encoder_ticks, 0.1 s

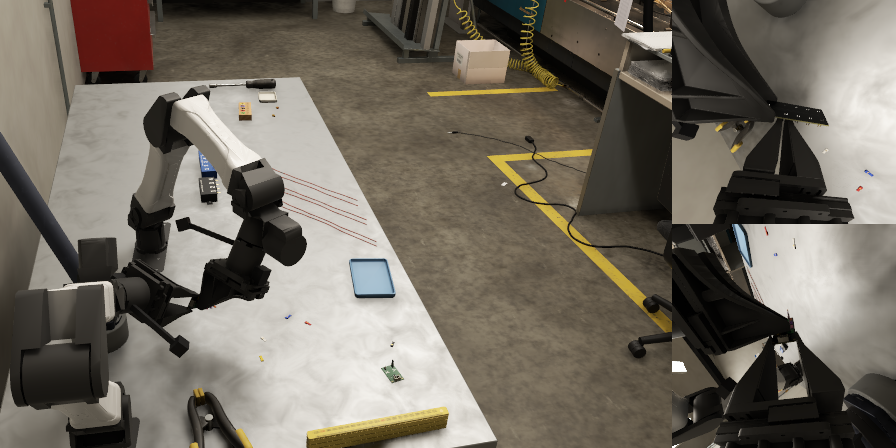R joints 95 -34 158 1 127 -58, 171 -42 108, 54 70 -46, -40 -27 -87, 29. L joints 53 27 83 71 61 16, 192 -32 97, -39 -28 -87, 51 72 -46, 4. Camera 275 -1005 865, 13 84 -53, 99 -12 5
3126,1657,3849,2063,3488,1388,29,2654,2350,2997,2851,2742,2226,4

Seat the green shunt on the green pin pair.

3126,1657,3849,2064,3489,1388,19,2653,2350,2997,2851,2745,2224,19
